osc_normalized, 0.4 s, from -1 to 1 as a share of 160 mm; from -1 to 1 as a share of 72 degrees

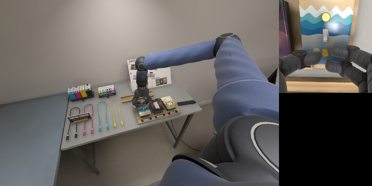R 650 -396 921, 0 0 -100, 29 96 0, 11, tips 0 -20 158, 15 18 161, -15 11 158. Base. Head -32 43. Camera 127 -52 1638, 62 -38 -69, -53 -85 0

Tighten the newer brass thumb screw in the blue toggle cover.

[0.005, 0.019, 0.001, 0.004, 0.002, 0.323, 0.84, 0.000, 0.000, 0.000, 0.000, 0.000, 0.000, 0.000, 0.035, 0.010, 0.000, 0.000, 0.000, 0.000, 0.000]
